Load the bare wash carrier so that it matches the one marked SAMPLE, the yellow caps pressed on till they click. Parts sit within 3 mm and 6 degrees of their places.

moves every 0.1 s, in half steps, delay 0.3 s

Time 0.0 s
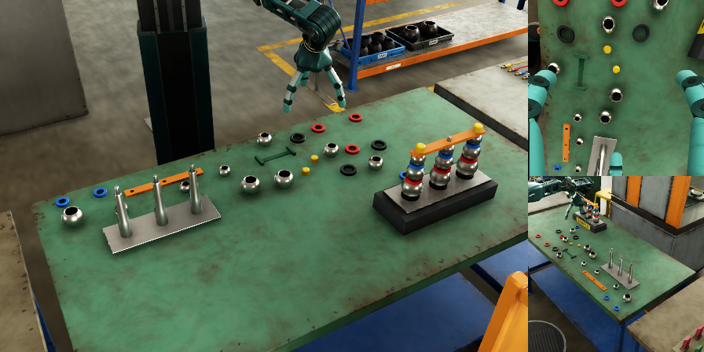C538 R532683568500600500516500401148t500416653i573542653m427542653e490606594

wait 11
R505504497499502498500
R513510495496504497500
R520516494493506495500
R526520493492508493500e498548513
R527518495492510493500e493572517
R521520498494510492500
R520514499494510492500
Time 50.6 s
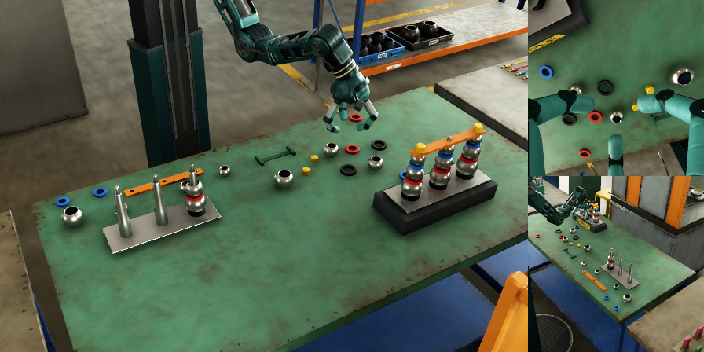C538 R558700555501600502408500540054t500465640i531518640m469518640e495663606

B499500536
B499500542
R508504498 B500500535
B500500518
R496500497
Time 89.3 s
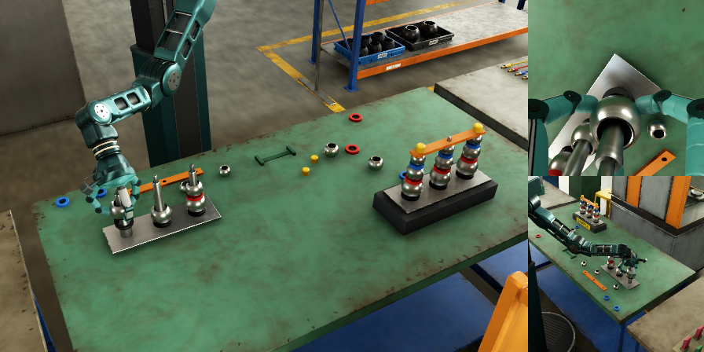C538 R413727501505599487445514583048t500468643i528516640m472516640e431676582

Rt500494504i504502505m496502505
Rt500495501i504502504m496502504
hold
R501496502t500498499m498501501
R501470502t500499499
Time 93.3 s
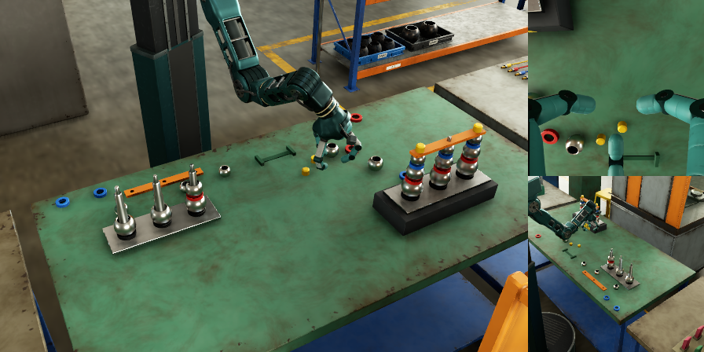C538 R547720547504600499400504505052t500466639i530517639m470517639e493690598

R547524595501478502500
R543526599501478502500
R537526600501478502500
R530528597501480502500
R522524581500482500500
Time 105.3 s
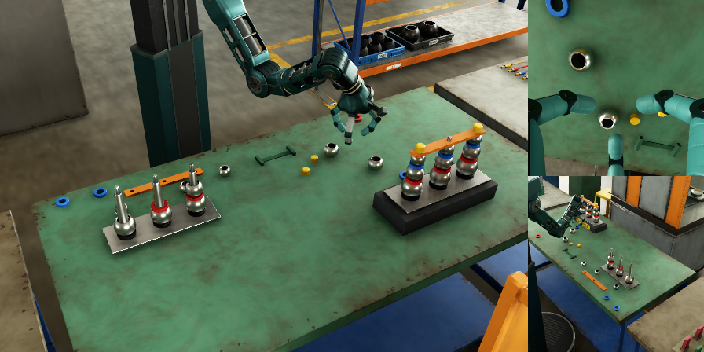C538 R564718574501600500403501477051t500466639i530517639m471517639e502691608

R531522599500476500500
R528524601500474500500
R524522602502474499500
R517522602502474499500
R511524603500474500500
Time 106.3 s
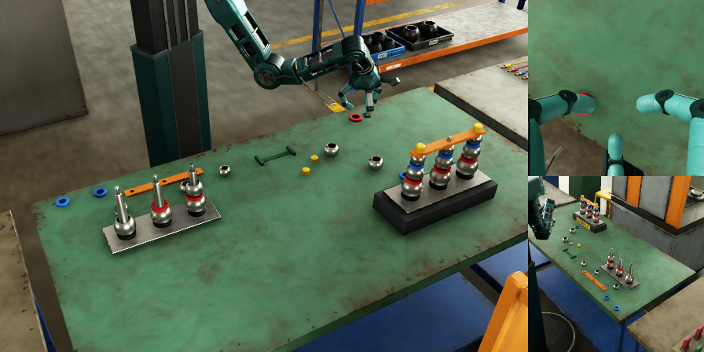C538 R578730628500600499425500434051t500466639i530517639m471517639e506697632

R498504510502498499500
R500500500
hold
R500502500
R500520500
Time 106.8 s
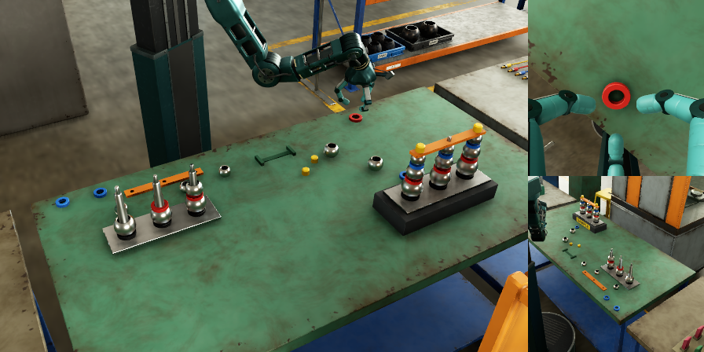C538 R578734642500600500432500427051t500466639i530517639m471517639e504699637

R500540500
R499548498
R499546498
R500536500500500500500
R500526500t500503497i498499497m502499497
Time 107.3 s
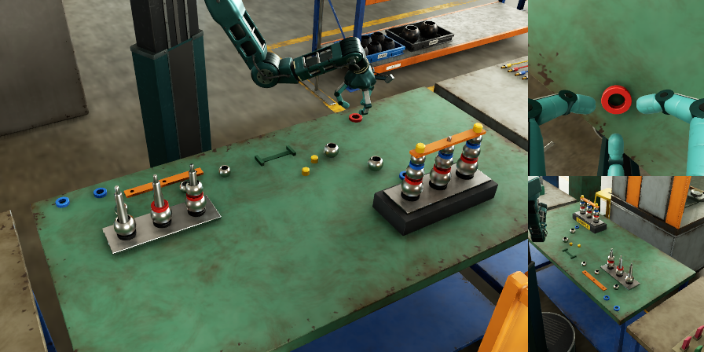C538 R578738642500600500432500427051t500466639i530517639m471517639e503699637

R500518500t500508497i493496497m507496497
R500510500t500511498i490494498m510494498
R500504500i491495500m510494500
R500502500t500496501i497498498m503498498
Rt500503497i489493492m511494492
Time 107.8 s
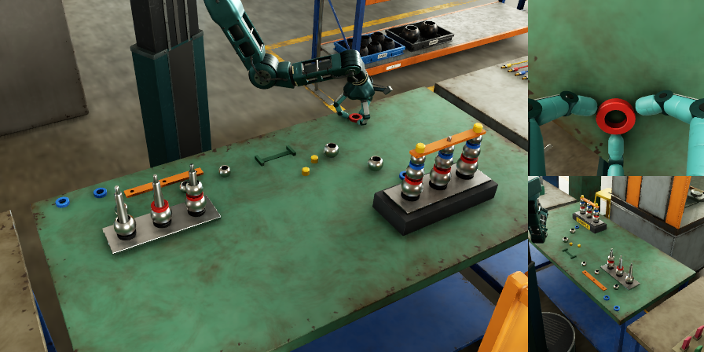C538 R578747642500600500432500426045t500469637i527516637m473516637e501700638

Rt500510493i481489486m518490486
Rt500514492i480488485m519489485
Rt500513493i481489487m518489487
R500496500t500512494
R500482500
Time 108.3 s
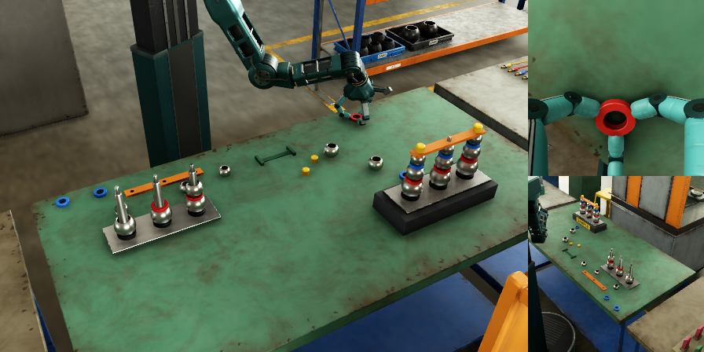C538 R578748642500600500432500426037t500472636i523513636m477513635e501700638

R501464497
R502442486500504500500
R502426470498508501500
R502424447498514501500
R500430426498518501500
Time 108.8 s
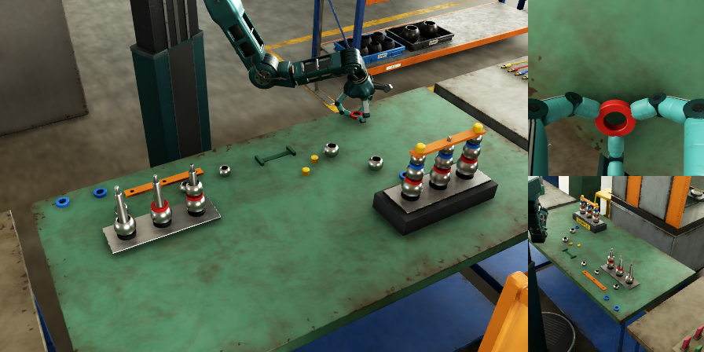C538 R578744641500600500432500426036t500473636i523513635m477513635e502700637

R499438411498522501500
R495446403499524503500
R489454400499526503500
R486460399498526501500i482488488m518488488
R481466399498526501500i482488488m518488488
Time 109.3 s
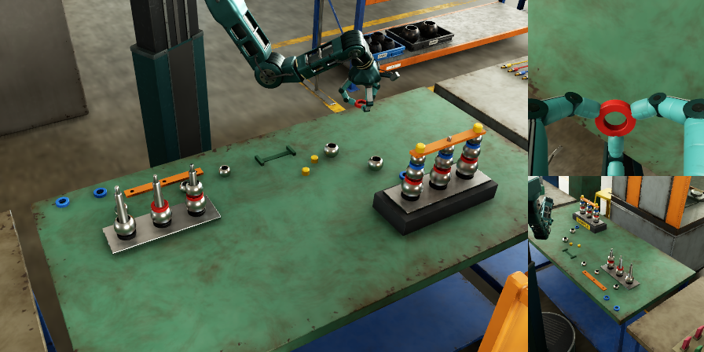C538 R578725626500600499423500437036t500473636i523513635m477513635e507696631

R476468398498526501500i482488488m518488487
R472470398500526500500i482488488m518488487
R468474399500526500500i482488488m518488487
R464476401498526501500i482488488m518488487
R460476401498526501500i482488488m518488487
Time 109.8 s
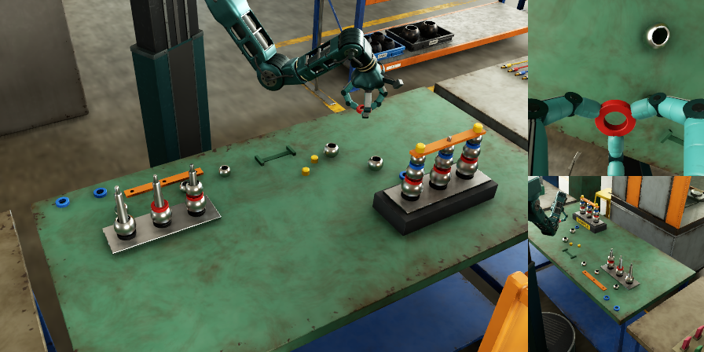C538 R574714598499600499410499457036t500473636i523513635m477513635e509691618

R455478404498524501500i482488488m518488487
R448480405498524501500t500512493i482488488m518488487
R445480407500526500500i483488488m518488487
R441482409500526500500i483488488m518487487
R437484413497524499500i483488488m518487487
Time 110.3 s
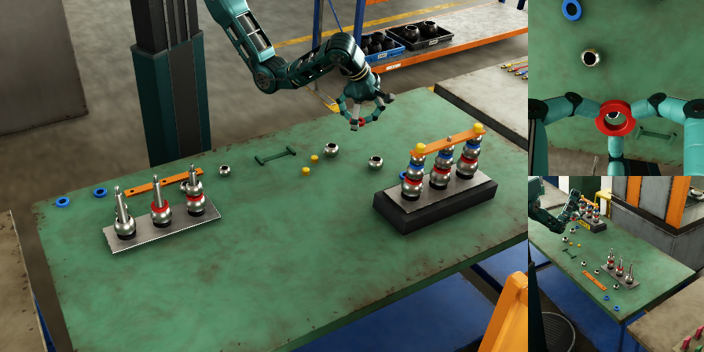C538 R564708571498600499402498480036t500473636i523513635m477513635e506686604

R433484415497524499500i483488488m517487487
R429484420500524500500i483488488m517487487
R425484422500524500500i483488488m517487487
R421486426500524500500i483488488m517487487
R418488430498524501500i483487488m517487487
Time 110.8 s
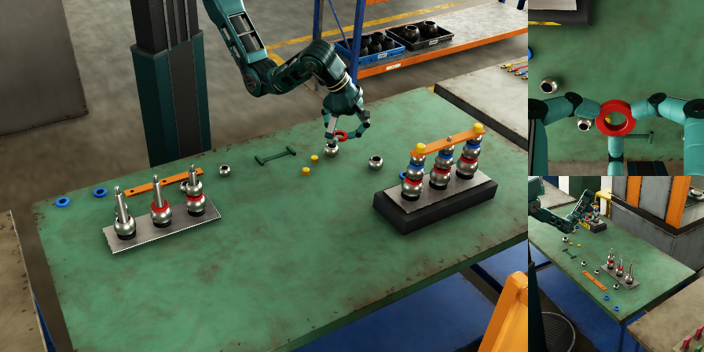C538 R548703546499600499400499504036t500473636i523513635m477513635e499682592

R416488433498524501500i483487488m517487487
R412488435500524500500i483487488m517487487
R408488440500524500500i483487488m517487487
R405488443498524501500i483487488m517487487
R403492449498524501500i483487488m517487487
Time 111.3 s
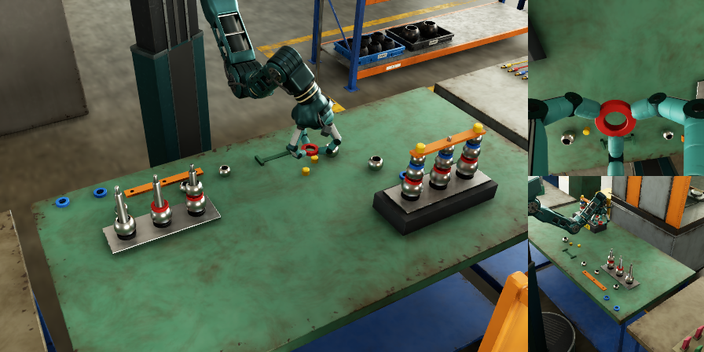C538 R527700526499600500404499526036t500473636i523513635m477513635e488678582

R404492453500524500500i483487488m517487487
R402492459500522500500i483487488m517487487
R399492462500522500500i483487488m517487487
R397492466498522501500i483487489m517486487
R394494470498524501500i483487489m517486487
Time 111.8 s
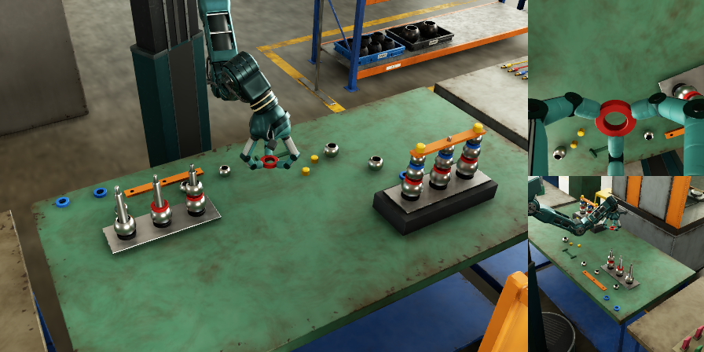C538 R501697511499600500412499548036t500473636i523513635m477513635e475674574

R392496475500524500500i483487489m517486487
R392496479500522500500t500512493i483487488m517487487
R393498486500522500500i483487488m517486487
R392500488500522500500i483487488m517486487
R391502494498522501500i484487489m517486487
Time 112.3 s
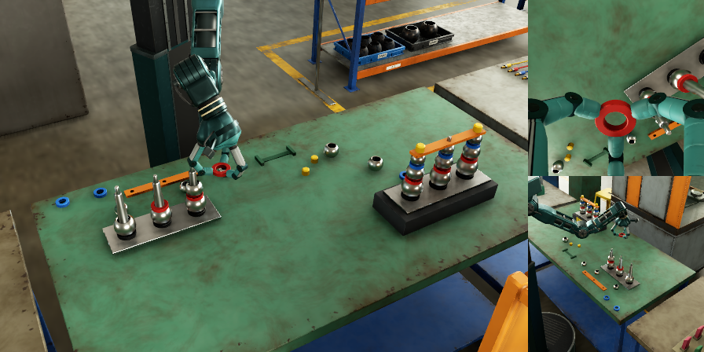C538 R473695501500600500424499565036t500473636i523513635m478513635e461670570

R391502498498522501500i484487489m517486487
R391504503500522500500t500513493i484487489m517486487
R391508507500522500500i484487489m517486487
R394514512498522501500i484487489m517486487
R400520516498520501500i484487489m517486487
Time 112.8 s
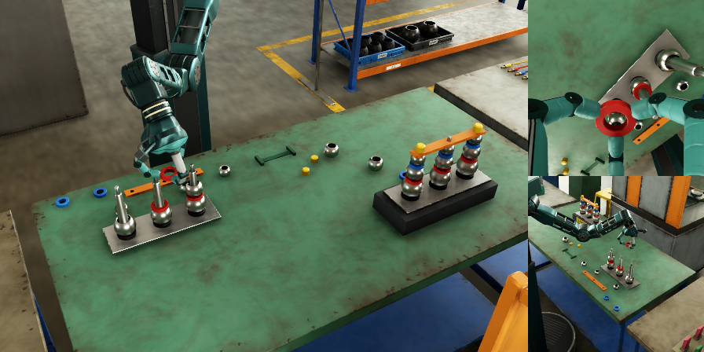C538 R443696498500600500439500580036t500473635i523513635m478513635e446666570

R423528513501514502500i484487489m516486487
R449530511501510502500i484487489m516486487
R476520506i484487489m516486487
Ri484487489m516486487
Ri484487489m516486487
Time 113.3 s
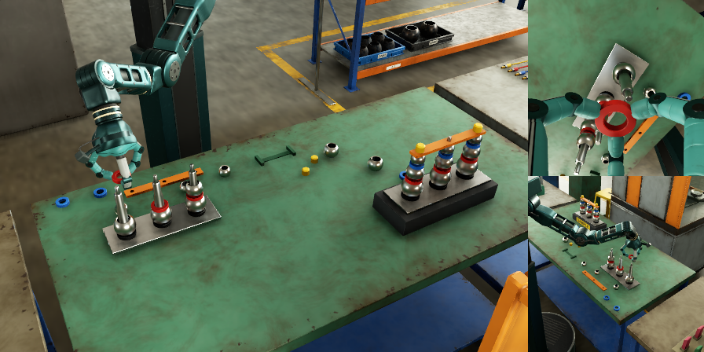C538 R416700501500600500455500589036t500473635i523513635m478513635e432665573

R503500501i484487489m516486487
R501504502i484487489m516486487
R501520502i484487489m516486488
R501538502i484487489m516486488
R500550500i484487490m516486488
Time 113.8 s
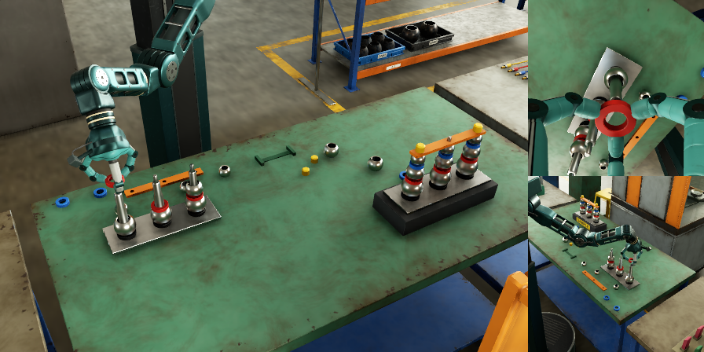C538 R413703501500600500457500590036t500473635i523513635m478513635e431666574

R500554500i484487489m516486487
R500556500i484487489m516486487
R500556500i484487489m516486487
R500552500i484487489m516486487
R501548502t500510495i488490493m513490492
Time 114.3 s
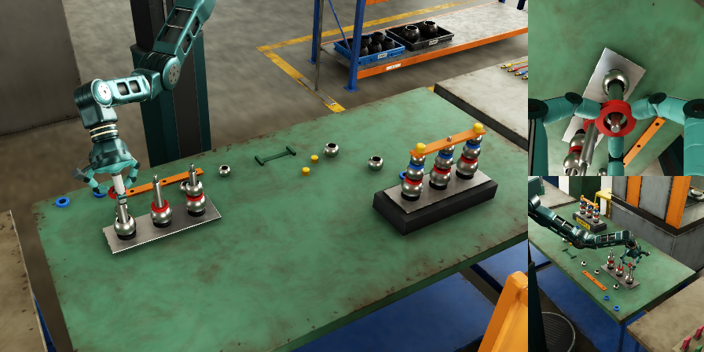C538 R413713501500600500457500590036t500473635i523513636m478513635e432669576

R500536500t500503499i495496498m505496498
R500524500t500499500i500500501m500500501
R500512500t500499500i501500500m499500500
R500506500t500498499i501501499m499501499
Rt500498499i501501499m499501499
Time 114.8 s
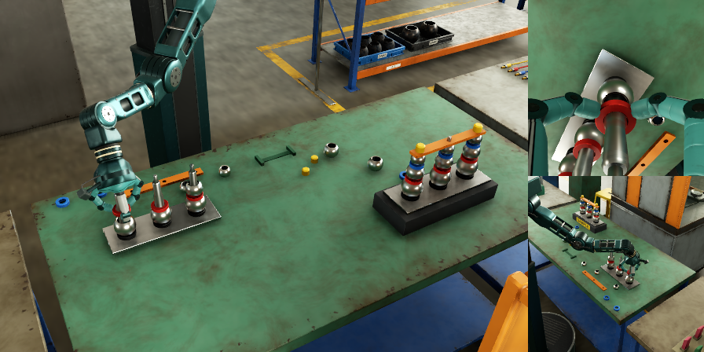C538 R413727502500600501457499590037t500473636i523513636m477513636e433671577

Rt500496502i504503502m495503502
Rt500495504i505503503m494503503
Rt500497502m496502503
R501494502
R501470502
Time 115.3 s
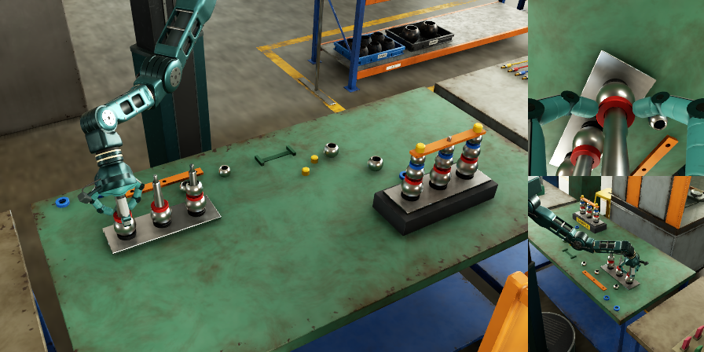C538 R413728501500600500457500590044t500469636i526515637m474515636e433671578

R500440500
R500412500
R502400499t500500501i501500501m499501501
R506408499
R519428497502496499500
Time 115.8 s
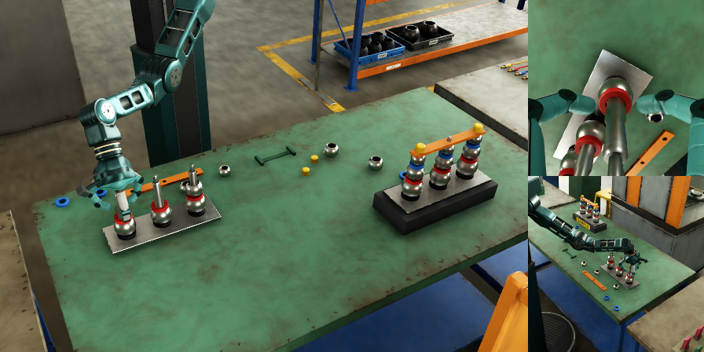C538 R413722501500600500457500590052t500466638i530517639m470517639e433671577

R551454494502488499500t500499501
R582474489500482500500
R602492492500478500500t500499501
R610502495502474499500
R610510499502474499500
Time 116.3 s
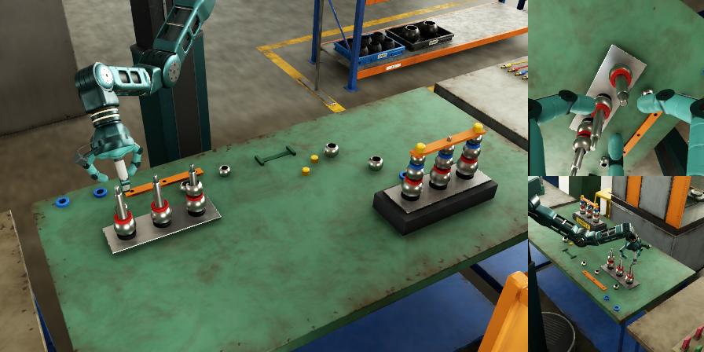C538 R418700501500600500453500589053t500466639i531518640m470518640e434666574

R610512504500474500500
R608516509500474500500
R608518513502474499500
R607520519502476499500
R607520523500476500500
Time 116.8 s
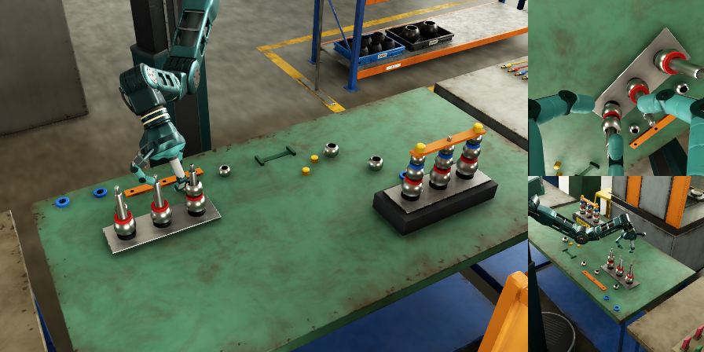C538 R447701500499600500434500576054t500465640i531518640m469518640e448671572

R604520527500474500500
R603522532499472498500
R600524540499474498500
R599522543500474500500
R596522547502474499500
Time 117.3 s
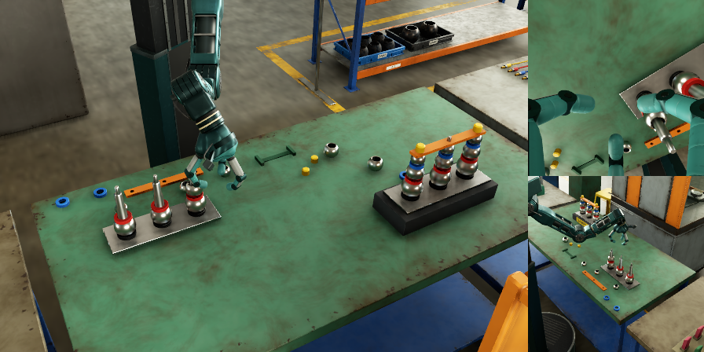C538 R476706506499600500418499558054t500465640i531518640m469518640e462677575

R595524552502474499500
R590524557500472500500
R588524560500472500500
R584524567502472499500
R582524570502472499500
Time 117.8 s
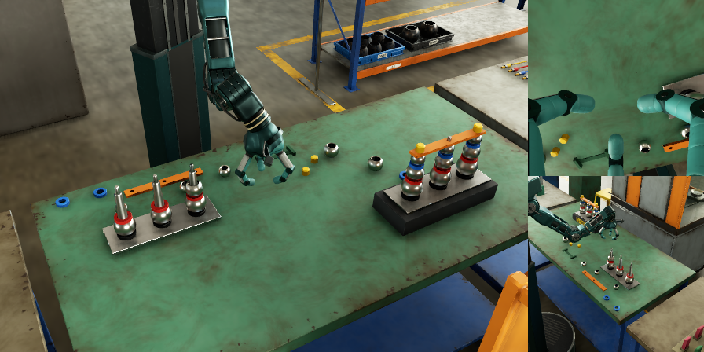C538 R503713519499600500407499536054t500465640i531518640m469518640e474684583

R579524574499472498500
R575524578499474498500
R568524582502472499500
R565524586502472499500
R560526588502472499500
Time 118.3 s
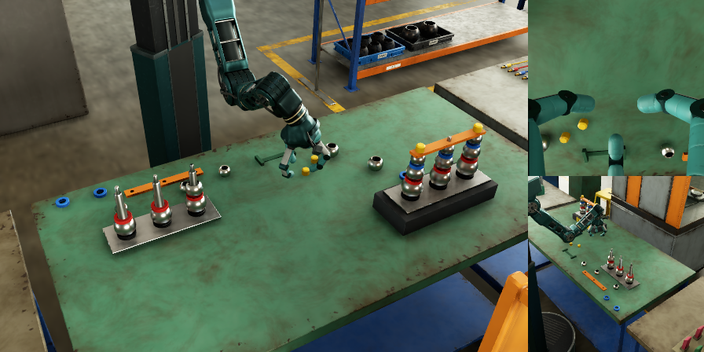C538 R525719537499600499400499510054t500465640i531518640m469518640e484690593

R554526591502470499500
R550524596502470499500
R544524597500470500500
R538524600500470500500
R533524598502472499500
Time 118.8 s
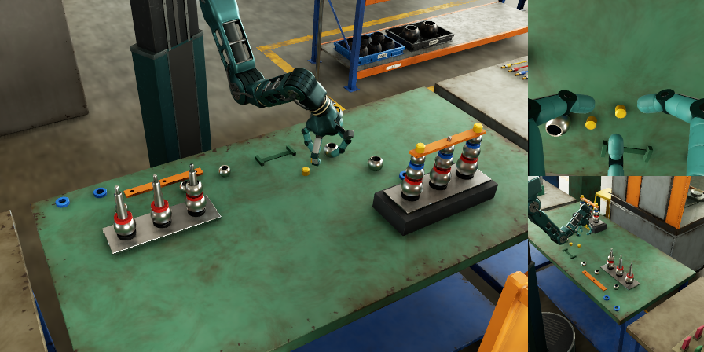C538 R542726561499600500401499483054t500465640i531518640m469518640e489697606

R522522581502476499500
R513518559502482499500
R507510530
R503504510502498499500
R500500500
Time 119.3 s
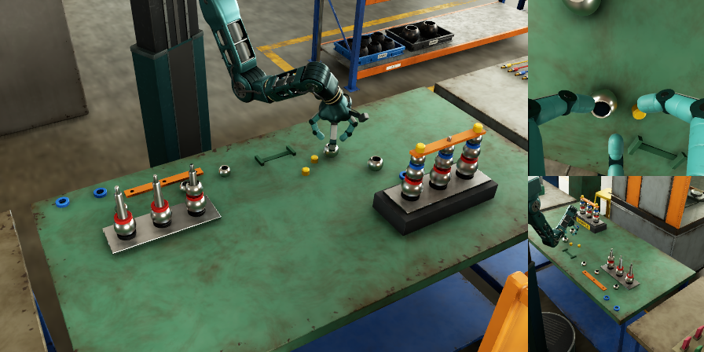C538 R551732587499600499409499458054t500465640i531518640m469518640e490702619

hold
R499502498
R500520500
R500540500
R500548500
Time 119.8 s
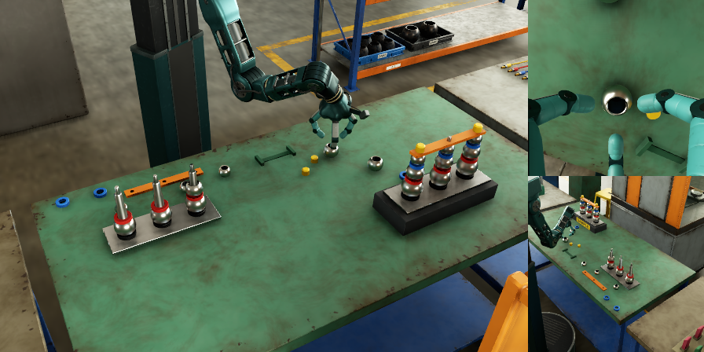C538 R552734591500600500411500454054t500465640i531518640m469518640e489702621

R498546501
R500536500
R500524500t500502498i497498497m503498497
R500514500t500509496i492495496m508496496
Rt500512497i489494497m510494497
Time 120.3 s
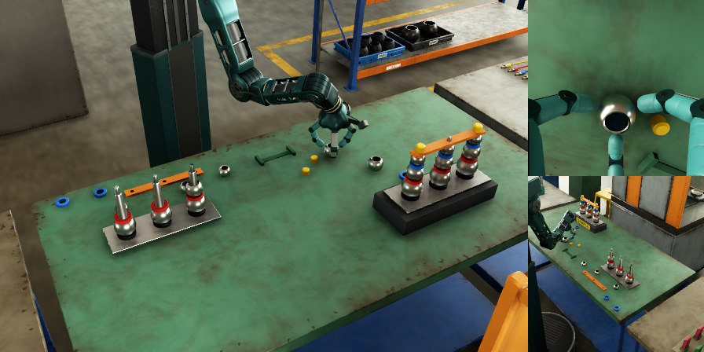C538 R552743591500600500411500454054t500465640i531518640m469518640e487704622

Rm508495499
R500500500t500495502i498499499m502499499
Rt500497500i494497496m506496496
Rt500502498i490494493m510494493
Rt500506497i490494493m510494493
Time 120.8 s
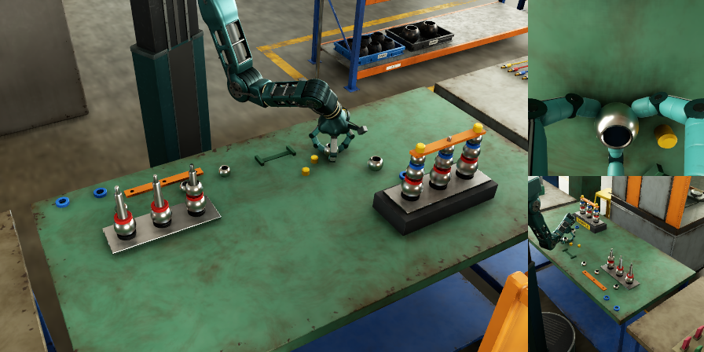C538 R552747591500600500411500454039t500473638i524514638m475514638e487704623

Ri491495495
R500496500m509495495
R500482500i492495496
R499464498m508495496
R495444487500504500500
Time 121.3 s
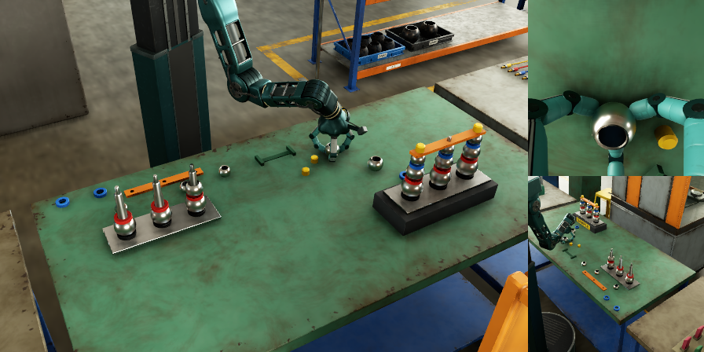C538 R552747591500600500411500454037t500470638i522513635m478513635e486704623

R490430472500510500500
R479426450498516501500
R469432433498522501500
R462442423499526503500
R456450419501528502500
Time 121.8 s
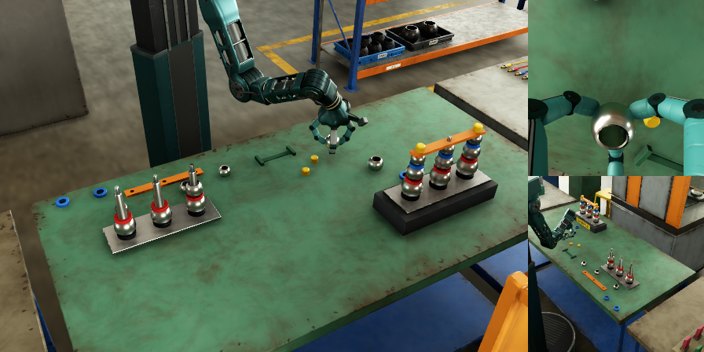C538 R551736588500600500410500457037t500470638i522513635m477513636e488703620

R449456419500530500500
R444460419498530501500
R441464420499530503500
R437468422499530503500
R432470425498528501500
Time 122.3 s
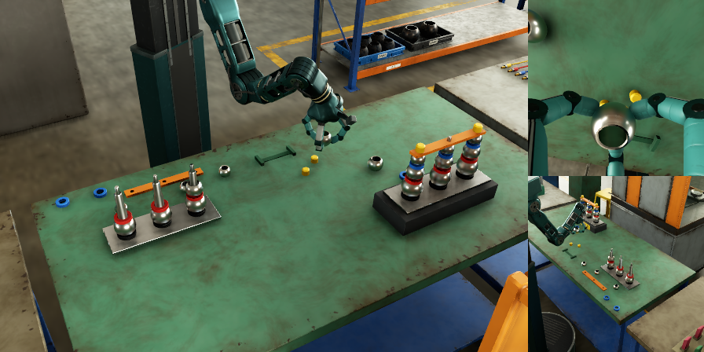C538 R540721567500600500402500480037t500470638i522513635m477513636e489698608

R429470429498528501500
R426472432500530500500
R421476435500530500500
R418476439498528501500
R416476442498528501500
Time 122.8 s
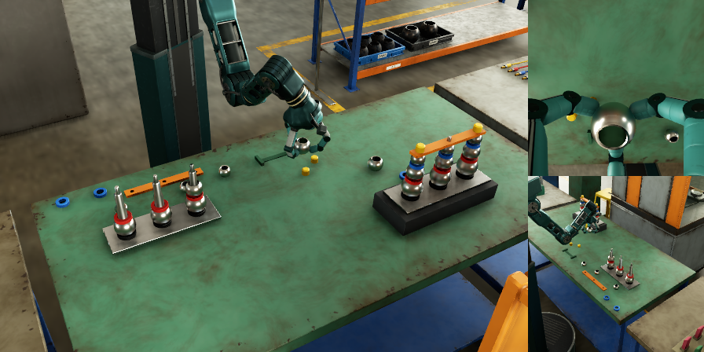C538 R523713546499600499400499508037t500470638i522513635m477513636e484693596

R411478447500530500500
R409480450500530500500
R409482455500528500500
R406480459498528501500
R402482463498528501500
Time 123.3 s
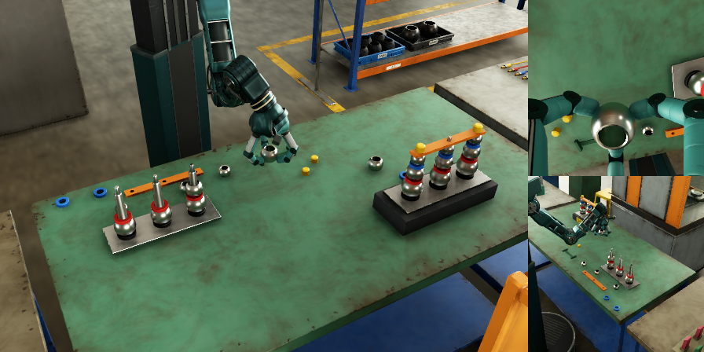C538 R501707529499600500406499535037t500470638i522513635m477513636e474688587

R402484468498528501500
R400486473500526500500
R399486476500526500500
R398488481498528501500
R396490486498528501500
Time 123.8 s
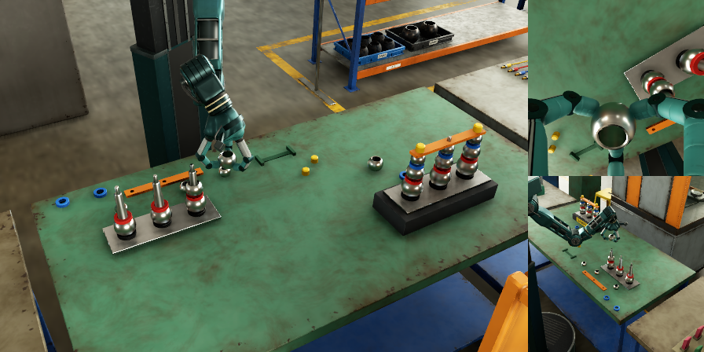C538 R475702518499600500419499559037t500470638i522513635m477513636e461684581

R396494491499526498500t500506496i493495496m507494496
R401498495500524500500
R420506499498520501500i493495496m507494496
R446512501498514501500i493495496m508494496
R474510502t500505498i493494496m508494496
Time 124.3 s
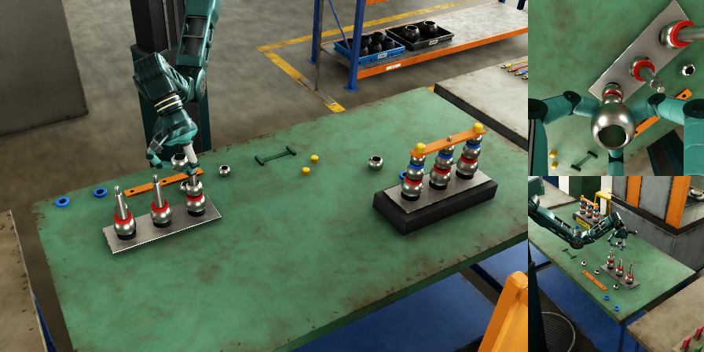C538 R447700512500600500436500577037t500471638i522513635m477513636e448680579

Ri493494496m508494496
R501498502i493494496m508494496
Ri493495497m508494496
R501502502i493495496m508494495
R499518503502500499500i493494496m508494496
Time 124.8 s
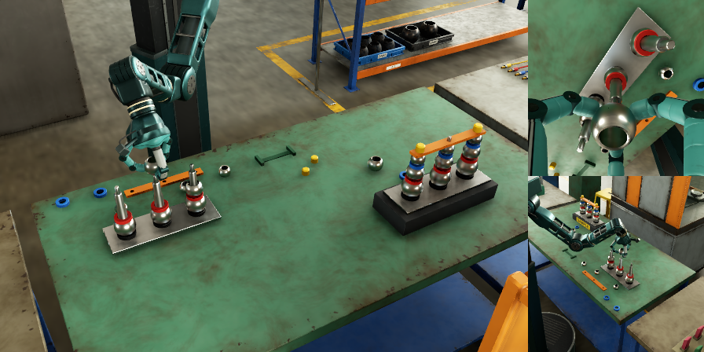C538 R434702512500600500445500583037t500471637i522513635m477513636e442679580

R497538504504500498500i493494496m508494496
R497550504i493494496m508494496
R499556503i493494496m508494496
R500556500i493494496m508494496
R500556500i493494496m508494496
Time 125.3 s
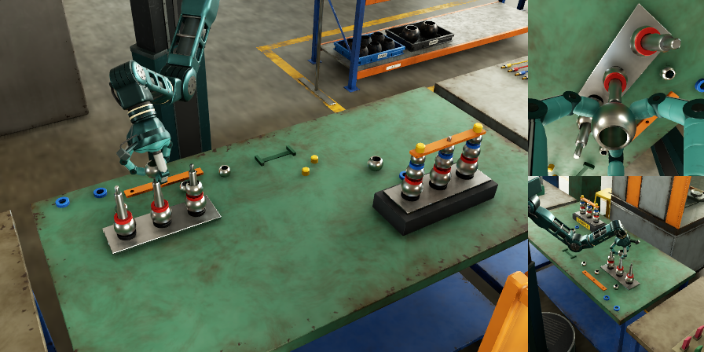C538 R434706512501600501445499583037t500471637i522513636m477513636e442681582

R500552500i493494496m508494495
R501548502t500504497i494496497m506495496
R501536502t500501499i498498499m502498499
R500524500t500499500i501500500m499500500
R500512500t500499500
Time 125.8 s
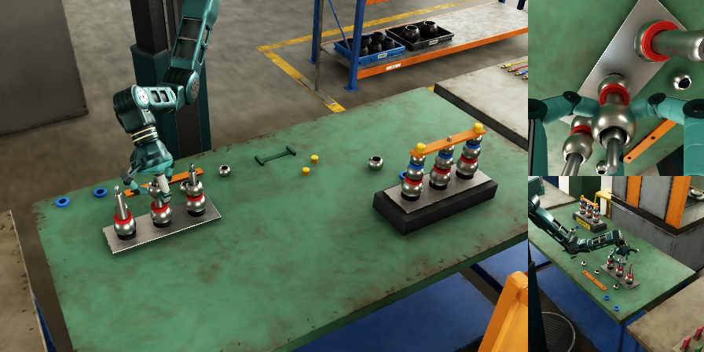C538 R434722513501600502445499583037t500471637i522513636m477513636e443685586

R501504502t500498500i501501500m499501500
R501500502t500498500i502501500m498501500
Rt500495502i505503502m494503502
R500500500t500496503i506504504m494503503
hold
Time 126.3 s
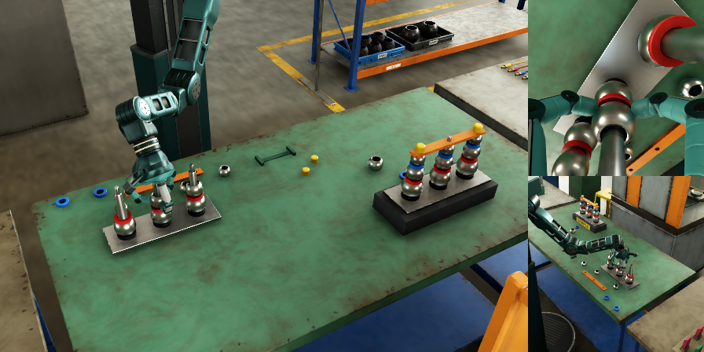C538 R434728513501600501445499583042t500468638i524514636m476514637e444687587

R500496500t500500501m498501502
R500474500
R500446500
R500420500
R500408500t500503497i497499496m503499496
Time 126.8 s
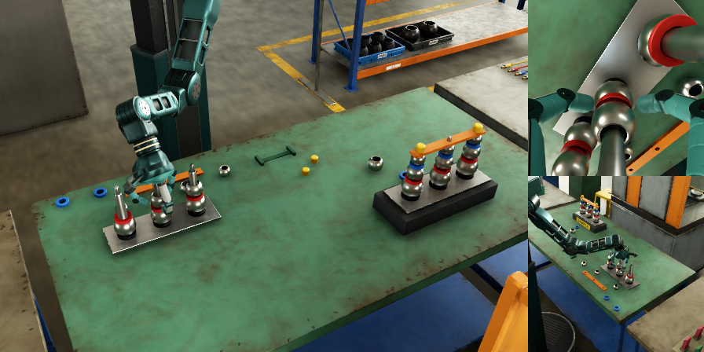C538 R434728513501600501445499583054t500464640i530518640m470517640e444687587

R500416500i498499499m502499499
R496434502t500505497i495497498m505497498
R480468508502504499500t500502499i499500500m500500499
R458500515500508500500t500501501i496498498m504498498
R437524526500512500500t500503500i493496496m507496496
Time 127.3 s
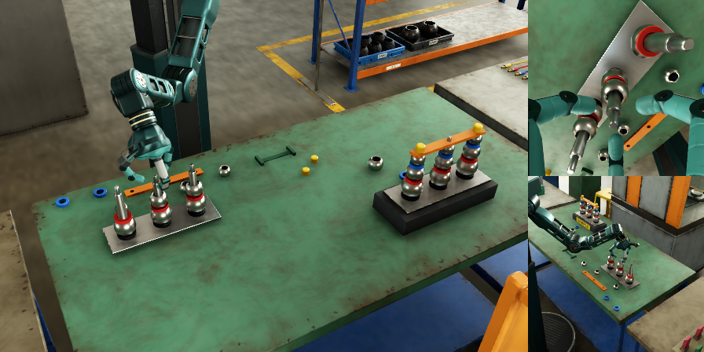C538 R434708513501600501445500583049t500467638i529517638m471517638e442681582

R424538535500514500500t500499500i501500499m500500499
R419544540500514500500t500499499i502501500
R421546543498516501500
R425546546499516503500
R427546551501516502500
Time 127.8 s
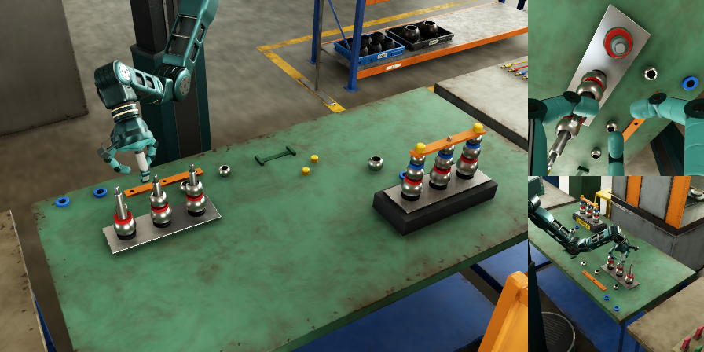C538 R421709518501600501452500588038t500471637i523513636m477513635e436682586

R431548554500514500500
R433550557498514501500
R436550558499516503500
R442548557501516502500
R457542547501512502500
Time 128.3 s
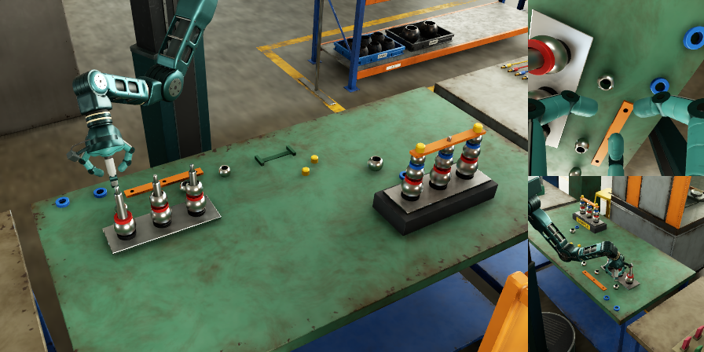C538 R401721530501600500465500594045t500469637i526515636m473515636e429689597

R473532534501508502500
R487516518
R495506507
hold
hold
